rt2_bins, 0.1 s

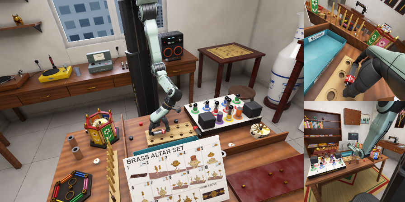R 534 -312 62, 12 -9 -99, -40 -92 3, 67, tips 19 -3 149, 19 114 150, 8 53 76, -13 51 67. Base. Camera 1174 -711 818, -71 42 -56, 56 82 -10

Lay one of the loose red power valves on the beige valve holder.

0 127 129 125 128 128 128 141 128 128 128 128 128 128 128 128 128 128 128 128 128 128 128
